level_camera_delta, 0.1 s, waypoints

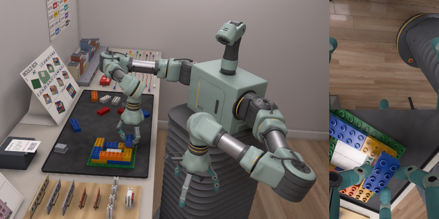R -85 763 1119, -3 100 0, 100 3 0, 36, tips 0 -29 147, 20 14 145, -20 14 145. L 144 710 782, 0 100 0, -56 0 83, 142, tips 0 82 147, 71 -41 147, -71 -41 147. Base. Camera 843, 4 48 88, 100 -8 0

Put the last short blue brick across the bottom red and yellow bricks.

R500506502501500500485t500509497i496495498m504495498 L500500500500500500500 B500501500
